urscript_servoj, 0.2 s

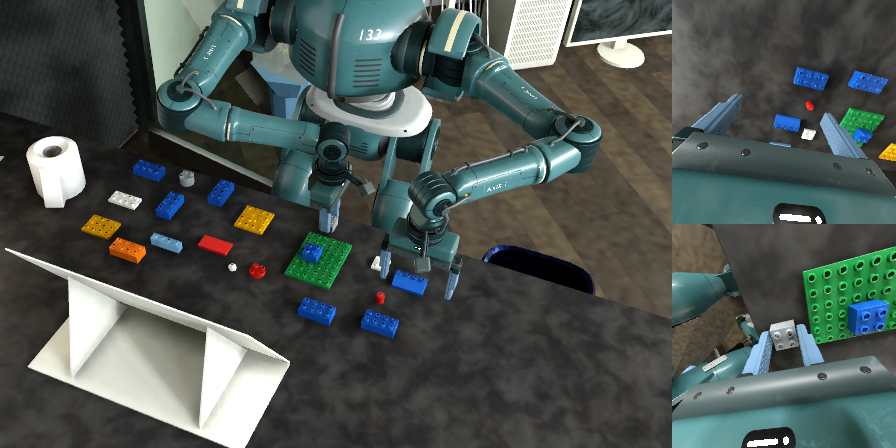R joints 80 4 -101 110 -104 83 19, 283 57 21, 0 0 -100, 100 -1 0, 36. L joints 90 58 -89 101 90 -91 42, 464 296 125, 0 0 -100, 0 -100 0, 110. Torso joints 284. Base. Camera 1390 462 1169, -67 -24 -70, -37 93 4
servoj([1.3941, 0.0737, -1.7603, 1.9247, -1.8115, 1.4448, 0.3230]) # right
rq_move(172) # right
servoj([1.5726, 1.0205, -1.5596, 1.7595, 1.5741, -1.5831, 0.7394]) # left
rq_move(0) # left
set_torso([0.284])
set_base([0.000, 0.000, 0.0000])

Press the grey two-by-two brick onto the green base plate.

rq_move(254) # right
set_base([0.000, 0.000, 0.0001])
